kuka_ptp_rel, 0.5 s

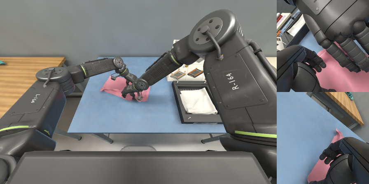R joints 111 0 -147 99 131 4 -16, 451 64 53, 0 0 -100, 27 96 0, 44, tips 13 11 104, 18 68 105, 3 68 105, -11 68 102, -23 70 92. L joints 78 24 -98 67 122 -60 -77, 539 44 54, 0 0 -100, 28 96 0, 44, tips 12 -11 104, 17 -68 105, 3 -68 105, -10 -68 103, -23 -70 91. Torso joints 773. Base. Head 0 55. Camera 127 0 582, 57 0 -82, 0 -100 0

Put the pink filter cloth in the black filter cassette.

R: PTP_REL {A1 -1.06, A2 0.96, A3 0.94, A4 -0.99, A5 -0.63, A6 -1.44, A7 -0.30}
L: PTP_REL {A1 -0.34, A2 -0.73, A3 0.23, A4 -1.77, A5 0.38, A6 -0.68, A7 -0.90}
L: GRIP(43.8)
SET_base({forward 37.2, left 18.2, turn_left -0.01})
